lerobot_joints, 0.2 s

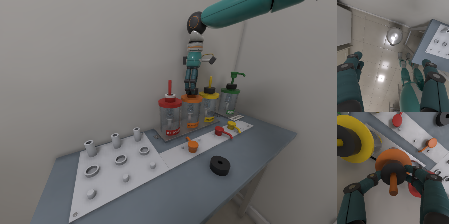R joints 79 91 -76 88 101 -80 -98, 453 -491 186, -1 -1 -100, -37 93 -1, 44, tips 0 -30 145, 12 31 146, -12 31 146. L joints 116 74 -86 88 -68 97 -52, 489 290 369, 0 0 -100, 0 -100 0, 126, tips 0 75 145, 12 -74 147, -12 -74 147. Torso joints 474. Base. Head -45 24. Camera 173 -65 297, 65 -64 -41, -70 -71 0
{"right_j1.pos": 79.3, "right_j2.pos": 91.2, "right_j3.pos": -76.3, "right_j4.pos": 87.7, "right_j5.pos": 100.6, "right_j6.pos": -79.7, "right_j7.pos": -97.9, "right_grip.pos": 35, "right_thumb_x.pos": 0.0, "right_thumb_y.pos": -30.1, "right_thumb_z.pos": 144.5, "right_index_x.pos": 11.5, "right_index_y.pos": 31.4, "right_index_z.pos": 146.2, "right_middle_x.pos": -11.5, "right_middle_y.pos": 30.5, "right_middle_z.pos": 146.1, "left_j1.pos": 115.8, "left_j2.pos": 74.1, "left_j3.pos": -86.1, "left_j4.pos": 87.7, "left_j5.pos": -68.0, "left_j6.pos": 97.2, "left_j7.pos": -51.6, "left_grip.pos": 100, "left_thumb_x.pos": 0.0, "left_thumb_y.pos": 75.1, "left_thumb_z.pos": 145.4, "left_index_x.pos": 11.5, "left_index_y.pos": -74.1, "left_index_z.pos": 146.5, "left_middle_x.pos": -11.5, "left_middle_y.pos": -74.1, "left_middle_z.pos": 146.5, "t1.pos": 474.0, "forward.pos": 0.0, "left.pos": 0.0, "turn_left.pos": 0.0, "pan.pos": -44.6, "tilt.pos": 23.9}

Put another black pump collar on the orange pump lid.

{"right_j1.pos": 80.7, "right_j2.pos": 91.8, "right_j3.pos": -78.2, "right_j4.pos": 88.4, "right_j5.pos": 101.0, "right_j6.pos": -78.8, "right_j7.pos": -69.2, "right_grip.pos": 23, "right_thumb_x.pos": 0.0, "right_thumb_y.pos": 6.4, "right_thumb_z.pos": 128.5, "right_index_x.pos": 11.5, "right_index_y.pos": -0.3, "right_index_z.pos": 135.4, "right_middle_x.pos": -11.5, "right_middle_y.pos": 0.3, "right_middle_z.pos": 136.2, "left_j1.pos": 116.2, "left_j2.pos": 74.3, "left_j3.pos": -85.9, "left_j4.pos": 87.9, "left_j5.pos": -67.9, "left_j6.pos": 97.4, "left_j7.pos": -51.4, "left_grip.pos": 100, "left_thumb_x.pos": 0.0, "left_thumb_y.pos": 75.1, "left_thumb_z.pos": 145.4, "left_index_x.pos": 11.5, "left_index_y.pos": -74.1, "left_index_z.pos": 146.5, "left_middle_x.pos": -11.5, "left_middle_y.pos": -74.1, "left_middle_z.pos": 146.5, "t1.pos": 472.9, "forward.pos": 0.0, "left.pos": 0.0, "turn_left.pos": 0.0, "pan.pos": -44.5, "tilt.pos": 24.0}
